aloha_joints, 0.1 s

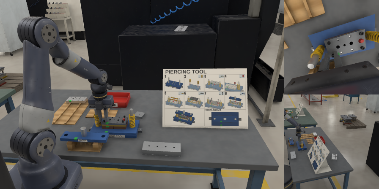R joints 21 24 105 0 51 -22, 398 -133 79, 0 0 -100, 2 -100 0, 17. Torso joints 487. Base. Camera -493 -471 650, 89 14 -43, 14 -99 -4
[0.369, 0.416, 1.834, -0.006, 0.891, -0.386, 0.15, 0.487, 0.000, 0.000, 0.000]

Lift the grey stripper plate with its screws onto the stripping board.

[0.402, 0.438, 1.802, 0.006, 0.905, -0.427, 0.12, 0.487, 0.000, 0.000, 0.001]
